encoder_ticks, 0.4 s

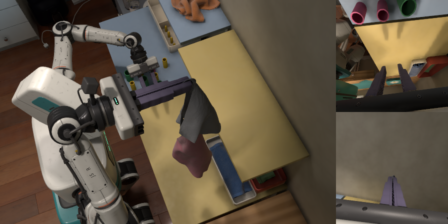R joints 159 28 -68 64 76 -98 33, 391 -206 857, 99 6 -15, 7 -100 0, 2. L joints 61 81 -65 116 -56 64 -62, 381 209 153, 3 -71 -71, 100 5 0, 36. Torso joints 302. Base. Camera 267 -600 1515, 9 46 -88, 93 -35 -9
3859,2361,1280,2779,2913,930,2424,2,2745,2966,1313,3367,1406,2780,1337,36,302,0,0,2048

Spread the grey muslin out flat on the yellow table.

3847,2408,1268,2859,3007,837,2472,0,2745,2966,1313,3367,1406,2780,1338,36,302,0,0,2048
